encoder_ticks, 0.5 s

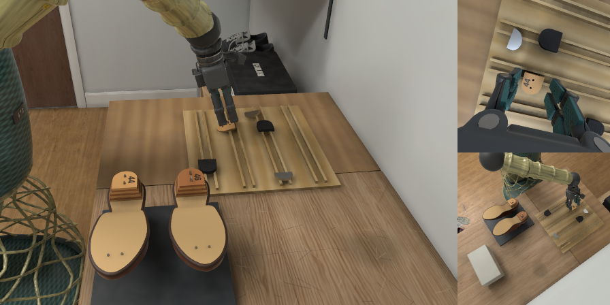R joints 129 8 54 108 -74 -51 78, 676 131 65, 26 4 -96, 15 -99 0, 55. Torso joints 442. Base. Camera 694 -889 655, -1 82 -58, 100 3 3
3517,2143,2658,3279,1212,1467,2938,55,442,0,0,2048

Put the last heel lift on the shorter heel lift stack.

3494,2137,2647,3271,1194,1488,2945,55,444,0,0,2048
